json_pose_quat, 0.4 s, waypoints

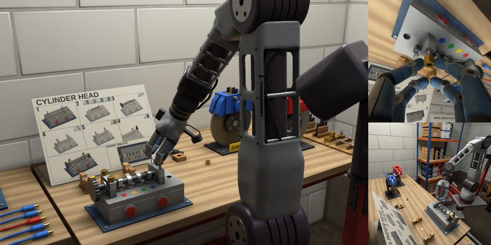R 511 -406 157, 42 -25 -87, 49 87 -1, 14, tips 18 -15 146, 18 15 147, -18 8 145, -18 -9 145. Base. Camera 550 650 591, -11 -95 -30, -99 12 -1
{"arm": {"position": [0.511, -0.406, 0.157], "rotation": [0.243, 0.246, 0.936, -0.070], "gripper": 0.014, "thumb": [0.018, -0.015, 0.146], "index": [0.018, 0.015, 0.147], "middle": [-0.018, 0.008, 0.145], "ring": [-0.018, -0.009, 0.145]}, "base": [0.000, 0.000, 0.000]}

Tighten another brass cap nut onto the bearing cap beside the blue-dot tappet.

{"arm": {"position": [0.511, -0.406, 0.142], "rotation": [0.242, 0.246, 0.936, -0.070], "gripper": 0.000, "thumb": [0.018, 0.001, 0.139], "index": [0.017, -0.008, 0.136], "middle": [-0.018, -0.010, 0.135], "ring": [-0.018, 0.009, 0.135]}}
